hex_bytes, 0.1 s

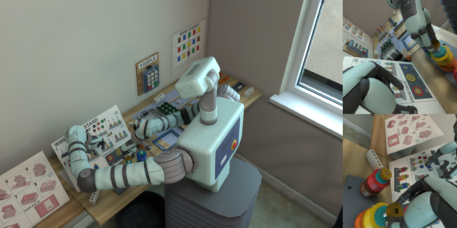R -207 1308 1133, 0 100 0, -99 0 -15, 13, tips 12 21 105, 13 56 105, 6 38 52. L -345 1265 1139, 0 100 0, -60 0 -80, 22, tips 13 -15 105, 13 -63 105, 5 -37 62. Base. Camera 1441, 0 67 74, 100 0 0

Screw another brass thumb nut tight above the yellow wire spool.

80180380B800800800FFF800800800800800800800800800800800800800800800BB3800800800800800800800800800800800800
